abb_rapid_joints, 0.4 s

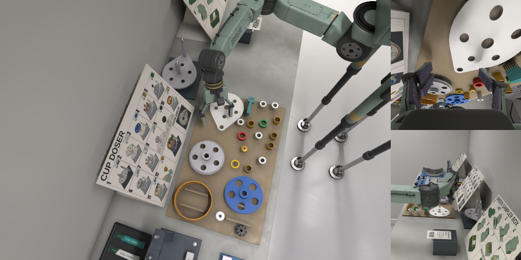R joints 22 95 -87 98 111 -74 133, 642 336 51, -19 38 -91, -85 -53 -5, 97. Torso joints 605. Base. Camera 537 753 961, 17 -35 -92, -95 -29 -7
MoveAbsJ [21.6,94.6,-86.6,98.3,111.1,-73.6,132.6], vmax, fine, tool0;
g_MoveTo 96.9;
Set_torso [605.2];
Set_base [0.0,0.0,0.0];

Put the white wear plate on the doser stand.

MoveAbsJ [26.7,94.9,-86.3,104.4,112.1,-72.9,133.0], vmax, fine, tool0;
Set_torso [604.0];
Set_base [-0.1,0.2,0.0];
